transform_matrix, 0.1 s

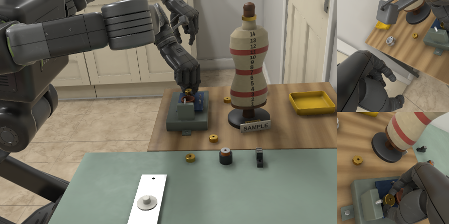R 474 32 61, -1 0 -100, 76 -65 0, 8, tips 15 30 124, 15 63 125, 6 44 68, -10 40 61, -21 39 55. L 457 242 139, 0 0 -100, -86 51 0, 16, tips 15 -25 124, 15 -68 125, 7 -44 74, -10 -40 66, -22 -39 59. Base. Camera 560 -923 518, -14 87 -48, 99 10 -10
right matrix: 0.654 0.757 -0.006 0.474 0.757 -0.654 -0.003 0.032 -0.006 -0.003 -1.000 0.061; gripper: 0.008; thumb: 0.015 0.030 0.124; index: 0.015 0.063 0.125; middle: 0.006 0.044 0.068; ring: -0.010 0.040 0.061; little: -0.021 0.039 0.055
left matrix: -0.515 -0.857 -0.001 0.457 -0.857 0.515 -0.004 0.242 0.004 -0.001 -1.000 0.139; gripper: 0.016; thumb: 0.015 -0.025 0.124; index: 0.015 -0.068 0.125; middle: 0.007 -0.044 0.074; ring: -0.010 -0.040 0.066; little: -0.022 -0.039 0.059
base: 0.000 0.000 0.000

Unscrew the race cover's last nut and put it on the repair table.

right matrix: 0.171 0.985 0.000 0.474 0.985 -0.171 0.000 0.032 0.000 0.000 -1.000 0.061; gripper: 0.000; thumb: 0.015 0.038 0.122; index: 0.017 0.054 0.122; middle: 0.006 0.044 0.066; ring: -0.010 0.040 0.058; little: -0.021 0.040 0.053
left matrix: -0.515 -0.857 -0.001 0.457 -0.857 0.515 -0.004 0.242 0.004 -0.002 -1.000 0.139; ring: -0.010 -0.040 0.065; little: -0.021 -0.039 0.059
